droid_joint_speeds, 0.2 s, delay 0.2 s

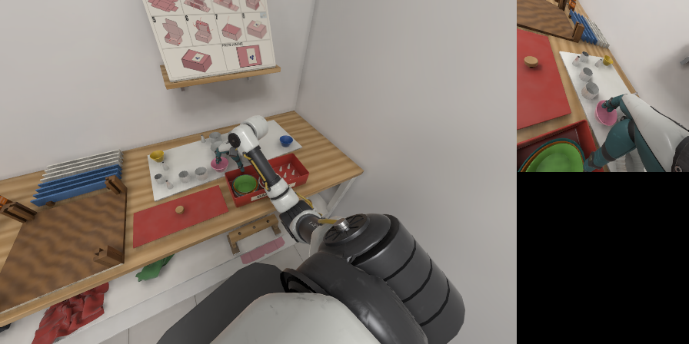R joints 25 21 108 36 -94 -12, 520 -280 96, -1 1 -100, 91 42 0, 96, tips 15 -11 123, 24 104 125, 6 104 125, -10 41 66, -22 39 59. Torso joints 359. Base. Camera 68 -54 608, 51 -43 -75, -63 -78 2

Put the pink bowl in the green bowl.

[0.33, -0.17, -0.59, -0.14, 0.18, -0.25, 0.00, 0.000, 0.000, 0.000, 0.000, 0.000, 0.000, 0.000, 0.000, 0.000, 0.000, 0.000, 0.000, 0.000, 0.000, 0.000, 0.000, 0.000, 0.000, 0.00]
